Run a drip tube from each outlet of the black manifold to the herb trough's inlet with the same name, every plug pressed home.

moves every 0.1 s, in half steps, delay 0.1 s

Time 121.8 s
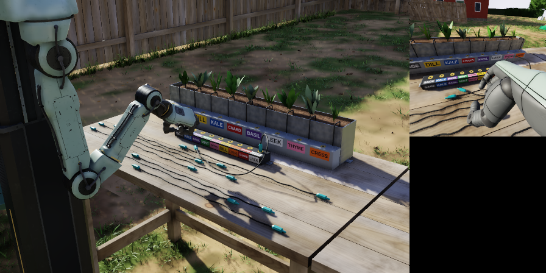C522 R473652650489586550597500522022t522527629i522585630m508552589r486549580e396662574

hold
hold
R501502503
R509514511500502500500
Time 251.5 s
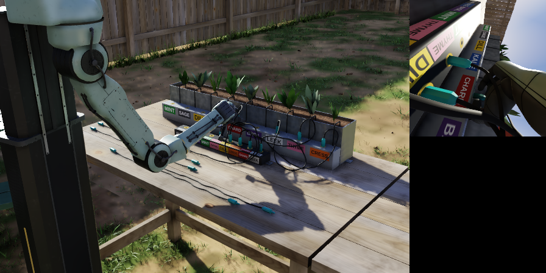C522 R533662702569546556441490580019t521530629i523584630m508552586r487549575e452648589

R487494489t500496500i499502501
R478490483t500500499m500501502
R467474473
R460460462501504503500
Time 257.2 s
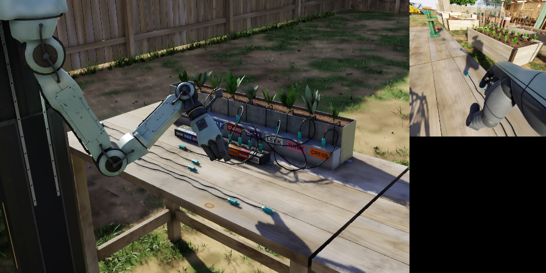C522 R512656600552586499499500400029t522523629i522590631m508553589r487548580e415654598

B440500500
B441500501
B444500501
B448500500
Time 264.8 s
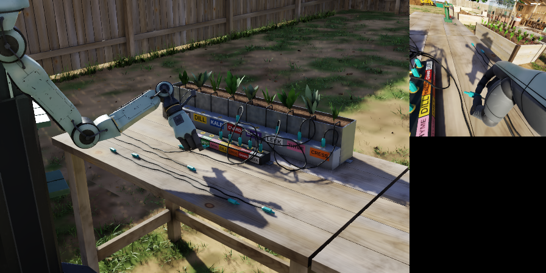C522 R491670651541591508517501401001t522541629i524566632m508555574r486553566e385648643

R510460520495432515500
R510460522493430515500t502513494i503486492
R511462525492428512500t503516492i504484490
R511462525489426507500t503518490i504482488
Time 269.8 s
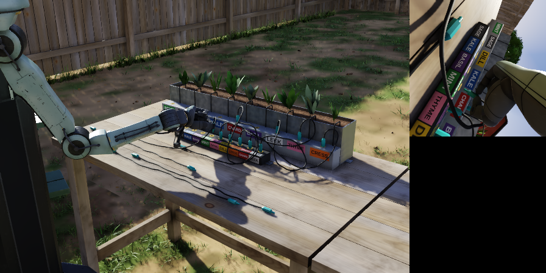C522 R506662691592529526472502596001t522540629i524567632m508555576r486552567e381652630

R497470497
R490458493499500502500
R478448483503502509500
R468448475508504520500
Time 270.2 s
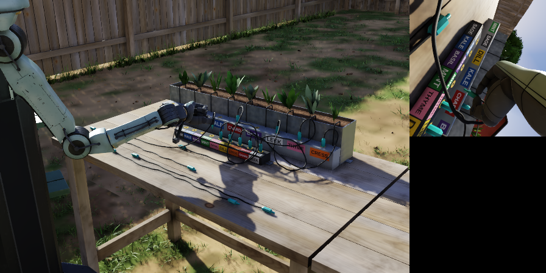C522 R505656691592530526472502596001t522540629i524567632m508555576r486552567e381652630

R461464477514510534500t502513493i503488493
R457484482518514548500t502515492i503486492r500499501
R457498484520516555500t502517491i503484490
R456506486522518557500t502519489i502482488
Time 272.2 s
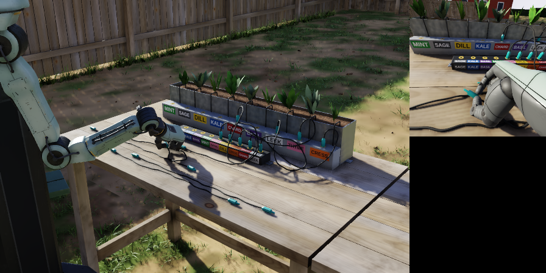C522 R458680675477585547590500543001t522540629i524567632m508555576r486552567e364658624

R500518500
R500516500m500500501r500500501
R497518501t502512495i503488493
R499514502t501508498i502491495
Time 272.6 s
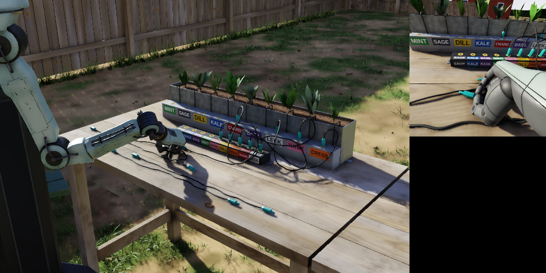C522 R459684675478586547590500544000t523545626i525562630m508555575r486553567e363659624

Ri501490495
Rt501509497i500488493
R497502501t501510497i501487492r500499500
R497498501t502511496i502486491m500499501r500499501
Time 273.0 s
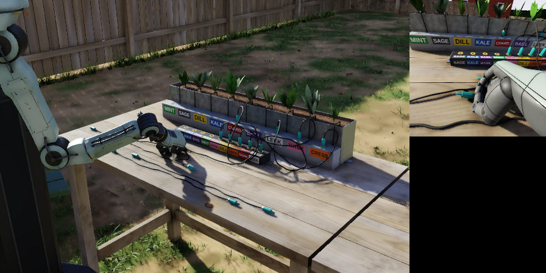C522 R459684675478586547590499544000t523548625i526562630m508555575r486552567e363659624

Rt502512495i503485490m500499502
Rt503513494i504484489r500499501
hold
Rt503514493i504483487m500500501r500500501
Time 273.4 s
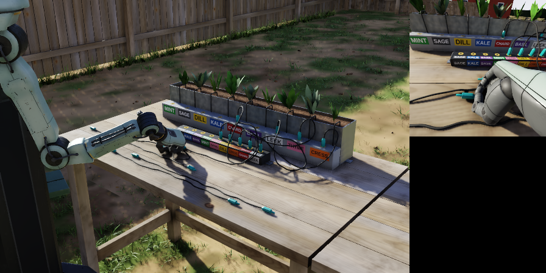C522 R459684675478586547590500544000t522548626i525562631m508554577r486551568e363659624

Rt503515493i504482487
hold
Rt503516492i504481486
Rt503517491i504481485m500500499r500500499
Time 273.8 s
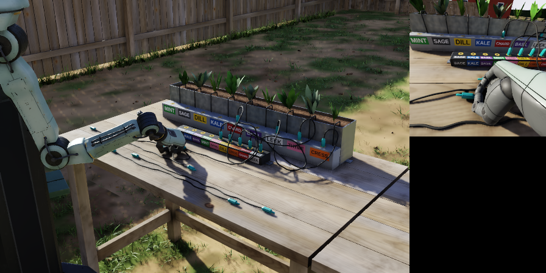C522 R459684675478586547590500544000t522548626i525562632m508553578r486551569e363659624

R500502500t503516491
R500500500t502509495i502490490m500499503r500499502
R500496500t500496501i499505497m500499508r500499506
R500494500t500487504i498515499m500499511r500500508
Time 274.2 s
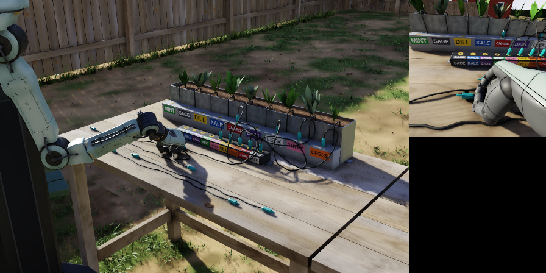C522 R459684675478586546590500544000t522549626i526562631m508553578r486551569e363659624

R500494500t500485505i498516501m500500509r500499507
R500494500t500487502i498511501m500499504r500499505
R497494501500498500500t500492500i499503500m500500502r500498503
R491496508500494500500t500495499r500499502
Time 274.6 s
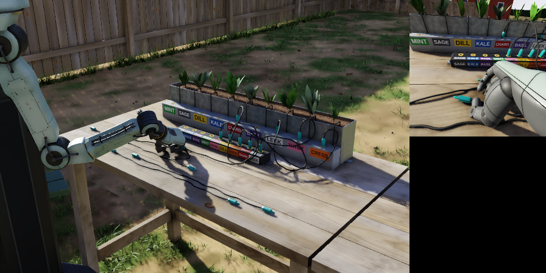C522 R459682675478586546590500544010t523535630i524578631m508552589r486549578e364659624

R484498516500492500500
R481498519500490500500t500502500
R482500515500490500500t500504500
R491500508t500504500
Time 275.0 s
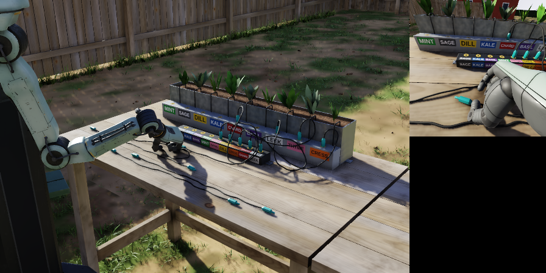C522 R456682678475586545587500549014t522531629i523578630m508552590r486548580e363659624

R497500503
hold
R500500500
R500498500t500497500i500503500
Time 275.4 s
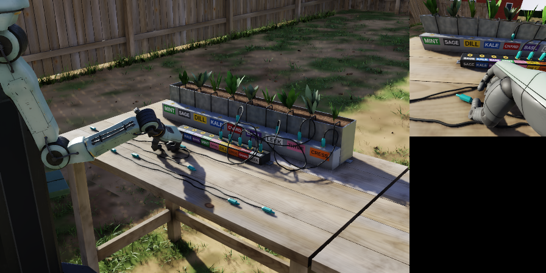C522 R454682679474586544586500551011t522535629i523578630m508552590r486548580e363659625

R500494500t500493500i499507500
R500488500t500493500
R500478500
R500470500
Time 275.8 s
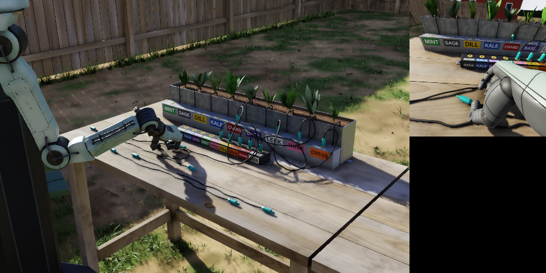C522 R454680679474586544586500551019t522529629i523584630m508552590r486548580e364659625

R500464500
R500462500
R500466500
R500478500
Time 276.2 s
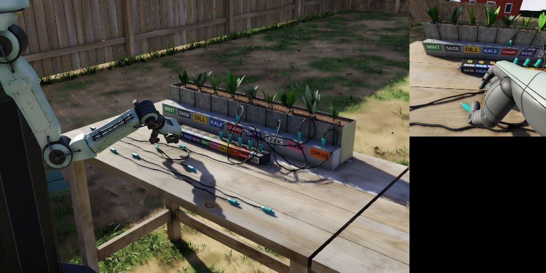C522 R454673679474586544586500550021t522528629i522585630m508552590r486548580e366658625

R500490500
hold
hold
R499500497
R492506487500506500500
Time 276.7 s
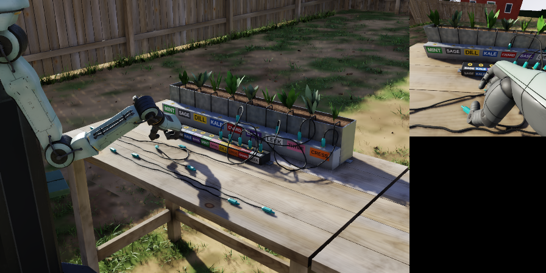C522 R454670679474586544586500551021t522528629i522585630m508552590r486548580e367658625

R485514474500512500500
R481518469500514500500
R483516469500514500500
R491510482
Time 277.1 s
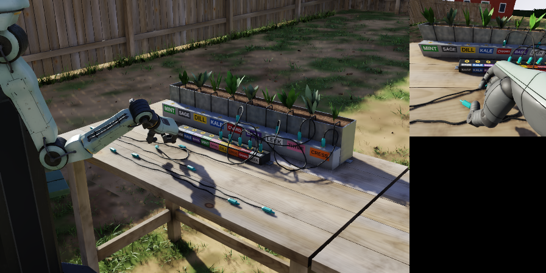C522 R452672675477586546590500544021t522528629i522585630m508552590r486548580e361659624

R497504495500502500500
hold
hold
R489526522500504500500t500502500i500498500
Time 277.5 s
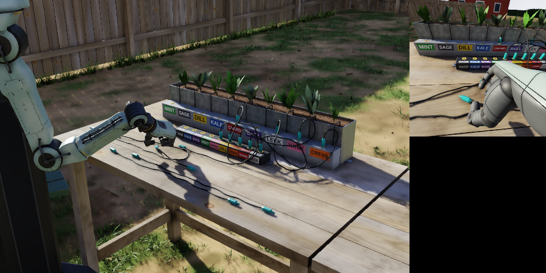C522 R451674672479586547591500541021t522528629i522585630m508552590r486548580e357660623

R480552542500510500500t500505500i501495500
R484548537500508500500
R491532520500506500500i501495500
R498520508i500495500
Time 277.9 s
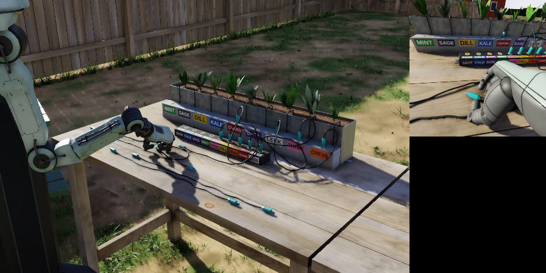C522 R448681679481586548593500537016t523532629i523580630m508552590r486548580e351661624

Rt499501500i500495500
R500502500t499502500i500495500
Rt500504500i501495500
Rt500504500i501495500
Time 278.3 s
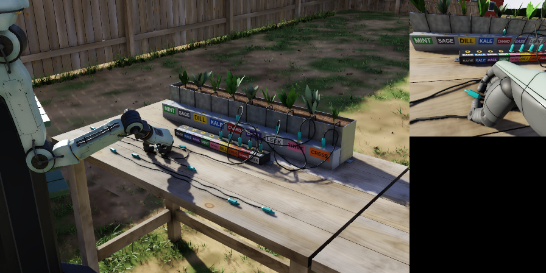C522 R447684680482586548594500535011t523533629i524575630m508552590r486548580e350661623

Rt500504500i501495500
Rt499504500i500495500
R500500500t499504500i500495500
Rt499500500i499500500
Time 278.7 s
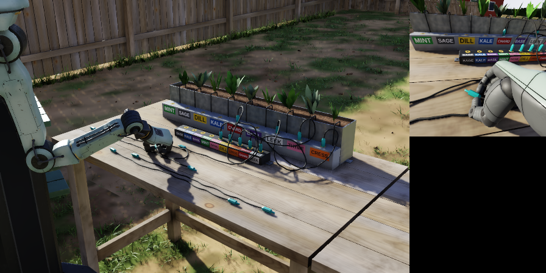C522 R447684680482586548594500535004t523537629i525568631m508552590r486548580e350661623

Rt500504498i501496498m500500499r500500499
Rt501508496i502491495m500500496r500500496
hold
Rt500505499i501495498m500500496r500500496
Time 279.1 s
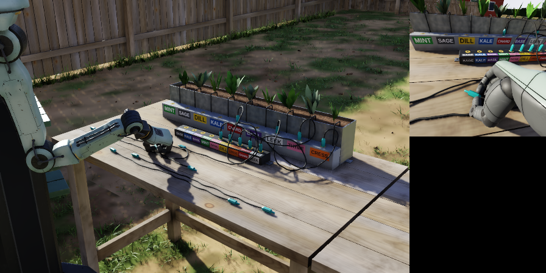C522 R447684680482586548594500535001t523539628i525567630m508552588r486548578e350661623

Rm500500497
Rt499500500i500502499m500500499r501500500
Rt500493501i498512500m500500503r500500503
Rt500489501i497517500m500500505r500500505
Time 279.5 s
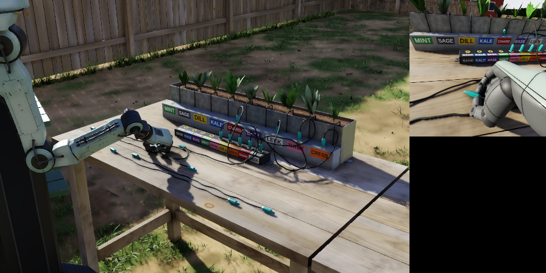C522 R447684680482586548594500535001t522539628i525567631m508552584r487548575e350661623

Rt500490500i498515500
Rt500491501
Rt500494500
hold
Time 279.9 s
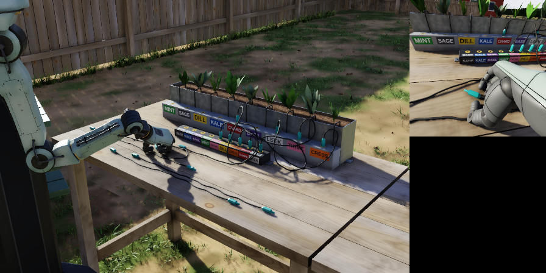C522 R448684680482586548594500535021t522528629i523584630m508552589r487548579e350661623

hold
R499496502i500499500
R500492500t500505499i501495499m500500498r500500498
R501486498t500510498i501491497m500500496r500500496
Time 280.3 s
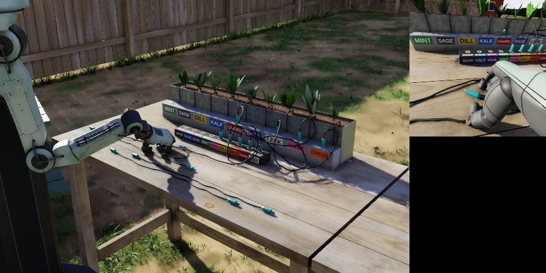C522 R447684680482586548594500535025t522525629i523585630m508552589r487548579e350661623

R502480494t500512497i501491497
R505474485t500498501i499505502m500500503r500500502
R509474480r500500504
R510474476
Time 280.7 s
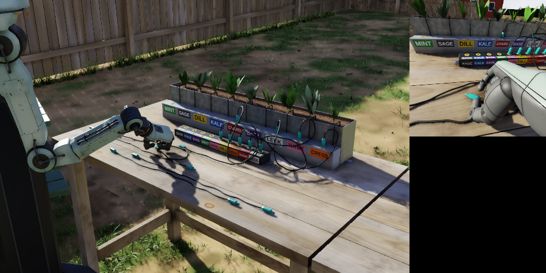C522 R448679678482586548594500535012t523534627i524577628m508552586r487548577e351661623

R510476476
R506482481
R504490487
hold
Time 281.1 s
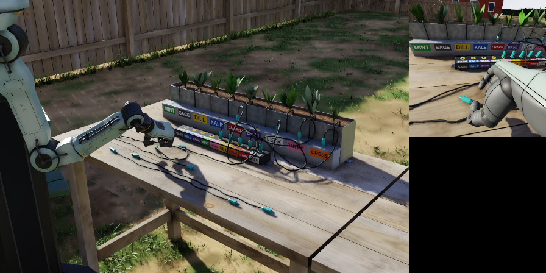C522 R450674673482586548594500535022t523528629i522585631m508552590r487548580e354660623

hold
R496504505i500499500
R487526527500502500500t500504500i501496500
R477546547t500505500i501495500
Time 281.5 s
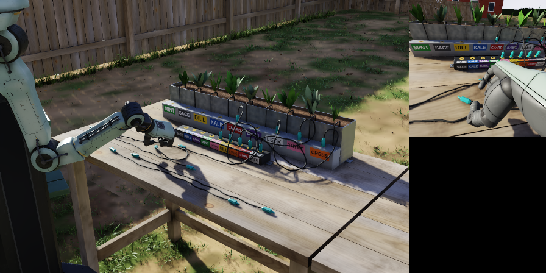C522 R450674673482586548594500535022t523528629i522585631m508552590r487548580e354660623

R481546540500502500500i501495500
R491534520i500495500
R498518508t499502500i500495500
R499508502i500495500
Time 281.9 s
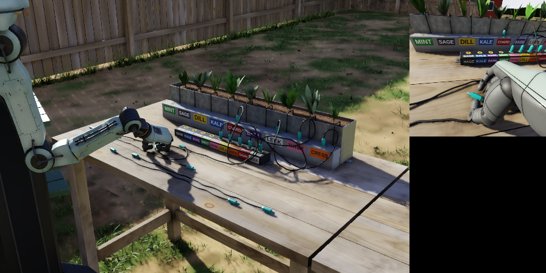C522 R446683681482586548594500534014t523532629i524578631m508552590r487548580e349661623

Rt500503500i501495500
Rt500504500i501495500
Rt500505500i501495500
Ri500495500
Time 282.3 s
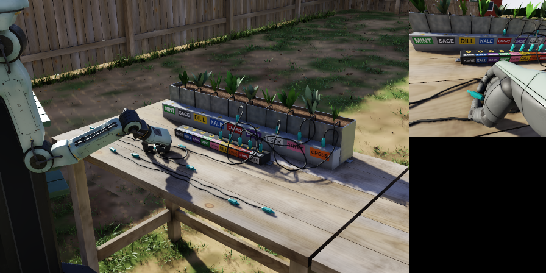C522 R446684681482586548594500534008t523535629i524572631m508552590r487548580e348661623

Rt499504500i500495500
R499500502t499501500i500495500
Rt500503498i501496497m500500499r500500499
Rt501509496i502491495m500500496r500500496
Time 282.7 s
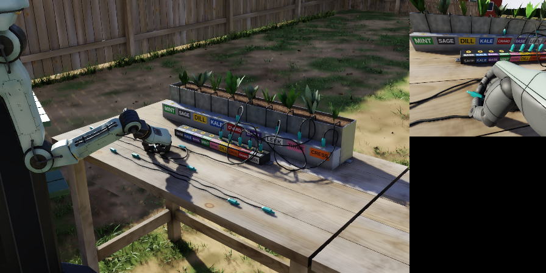C522 R446684681483586548594500534003t523538629i524567632m508552590r487548580e348661623

hold
R500500500t500506498i501495498m500500496r500500496
Rm500500496r500500497
R500498500t500508497i501492496m500500496r500500497
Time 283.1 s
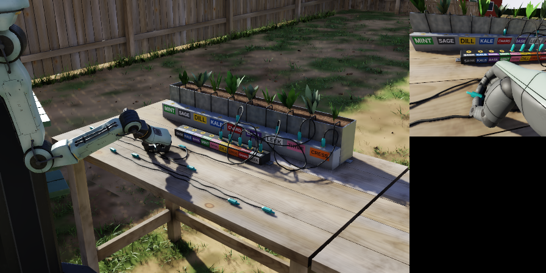C522 R446684681482586548594500534001t523539628i525566631m508552586r487549576e348661623

R500494500t501511496i502490495m500500496r500500497
R500484500m500500496r500501497
R502474501499500497500i502490495m500500496r500501497
R510456501497492491500i501489494m500500497r500501497
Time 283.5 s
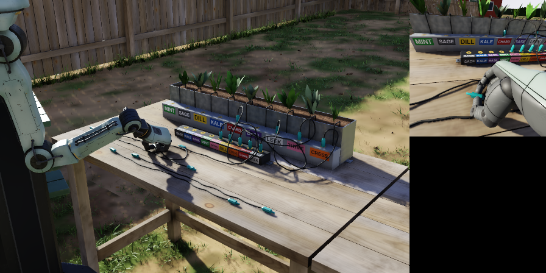C522 R446682681482586549594500534000t521539628i526565631m508552580r487549572e349661624

R522436505493480481500t502511495m500501497r500501497
R539422510488466467500
R555416513480452452500m500501499r500502499
R565422514477448442500t502512495i501489493
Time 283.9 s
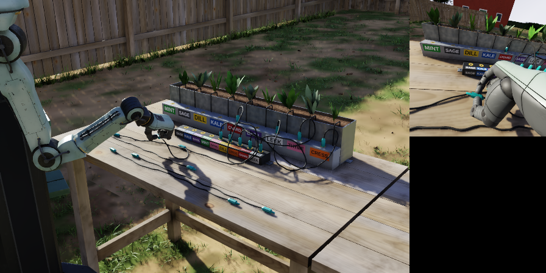C522 R451669682490590541587488548001t521540629i526565631m508553576r487550568e357660625

R567434515477448440500t502514494i501487492
R565446513478450438500t502517492i502484490
R563460512478456438500t503519490i502482488
R561470511479460441500t504521489i502481487
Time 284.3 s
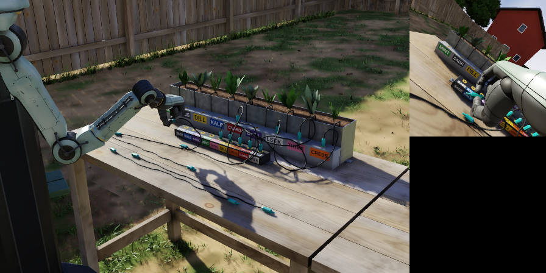C522 R467654684520595526550468580000t521540629i528565631m508554576r487552568e374655628

R560480511478462443500t504522488i503480486
R558490508480466443500
R558496508480468445500
R556504509480472445500
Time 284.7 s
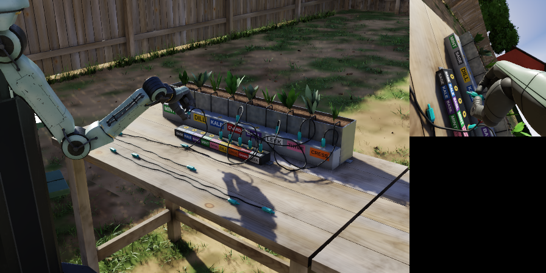C522 R483649687553582522509469595000t521540629i525565631m508554576r487552568e381652630

R555512511481474448500
R554522509482476450500
R554536509486482460500
R549548510491488470500
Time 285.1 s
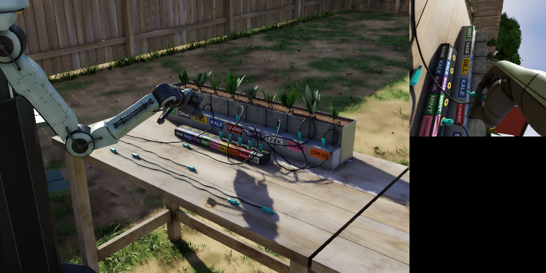C522 R496650689577559525480486597000t521540629i525565631m508554576r487552568e384650630

R536548507495492484500
R520544504
R506532502
R500518500t503520490i504481487m500501499r500500499
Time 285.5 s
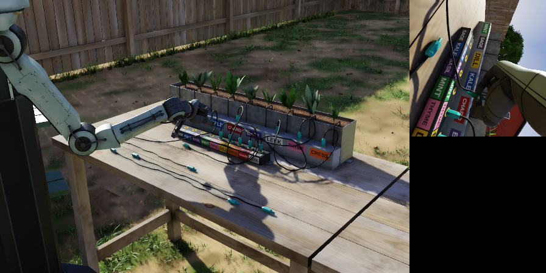C522 R505660691583549527472494596000t521540629i525565631m508554576r487552568e387649631

R498508499t502515492i503485490m500501498
Rt502511495i502488493r499501498
Rt501510495i502489493
Rr499500500
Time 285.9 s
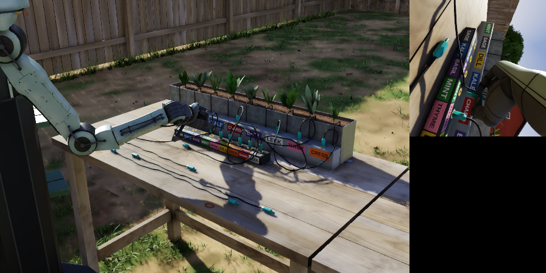C522 R505663691583549527472494596001t521540629i525565631m508555574r486552567e386649631

Rm500500501r500499501
hold
hold
R498512499499500489500
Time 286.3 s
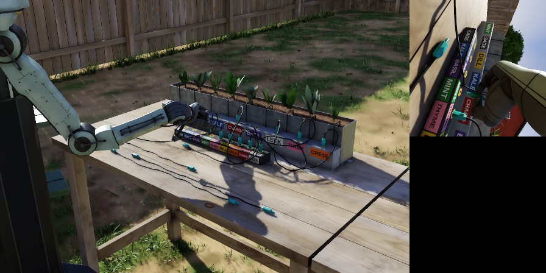C522 R505663691583549527472494596001t521540629i525565631m508555575r486552567e386649631

R496524499498500479500
R496522499499502483500t502512495i503488493
R498514499t501510495i502489493
R500512500500500500500
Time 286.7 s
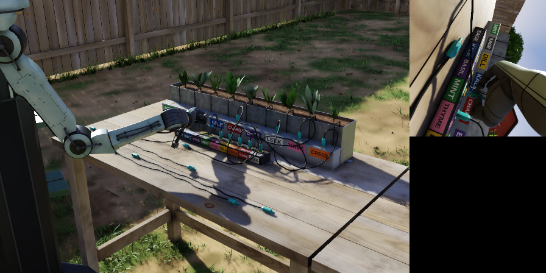C522 R505666691588540526472497596001t521540629i530564631m508555575r486552567e382651630

R502512501t502511495i498491494
Ri502490494
Rt504513495i503487492
Rt504515493i503485490
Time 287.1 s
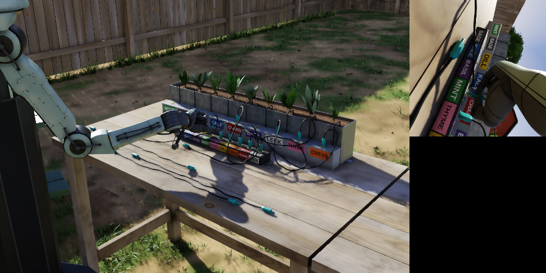C522 R505667691588540526472497596001t520540628i525565631m508555575r486552567e382651630

Rt504517492i504484489
Rt504519491i504482488
R500504500t505522489i505479485
R500496500
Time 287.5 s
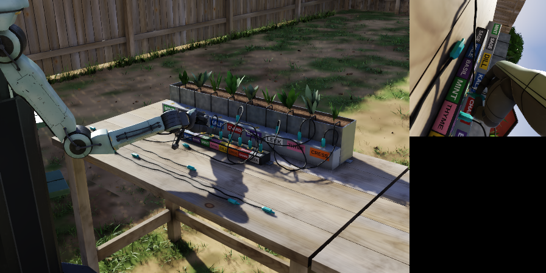C522 R505667691588541526472497596001t520540628i525565631m508555575r486552567e382651630

R500486500499500502500
R500488500492500506500t504520490i504481486
R500498500486500510500t503516492i503484489m500500499r500501499
R500506500491500510500t503511495i503488492
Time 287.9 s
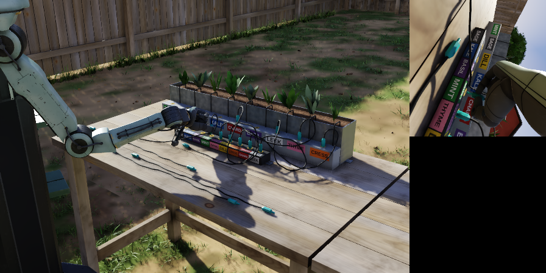C522 R505666691586544525472501596001t520540628i525565631m508555575r486552567e383651631

R500510500t503510496i502489493
R500510500i502489493
R500510500t502510496m500500501r500499501
Rt502513494i500488492
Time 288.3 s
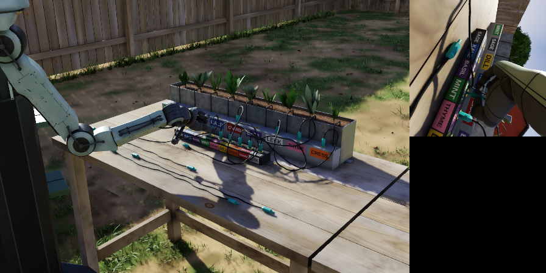C522 R505668691585548523472502596001t520540629i526565631m508555574r486553566e385650631

Rt503515493i502485490
Rt504517492i503484489
Rt505519491i503482488
Rt505522488i504479485
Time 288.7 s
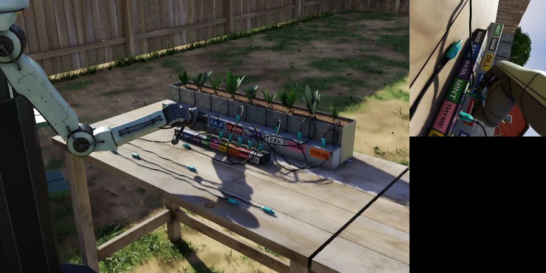C522 R505668691585548523472503596001t519540629i525565631m508555575r486552567e385650631

R500496500
R500486500t505522489
R502488501508500494500t504520490i504481486
R502496501516500488500t504516493i504484490m500500499r500501499
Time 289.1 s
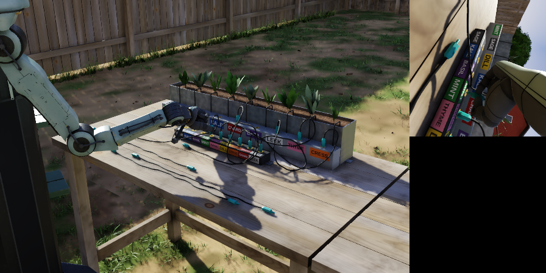C522 R505666691585547524472502596000t520540628i525565631m508555575r486552567e385650631

R501502498519500487500t503511495i502488492
R500504500517500487500t503510496i502489493
R500506500511500493500
R500510500m500500501r500499501
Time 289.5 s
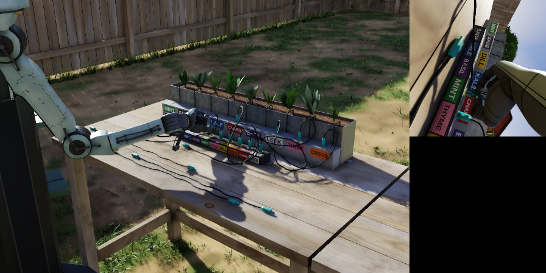C522 R505666691588536529472492596001t521540629i525565631m508555574r486553566e382652630

R500512500
R500510500
Rt502512495i502488492
R497504501500500500500
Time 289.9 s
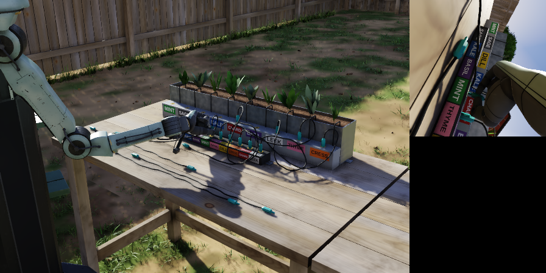C522 R506668691589536529472491596001t521540629i525565631m508555575r486552567e381652630

Rt502514494i503486491
Rt503516493i503484490
R500502500t504518492i504482488
Rt504522488i504479484
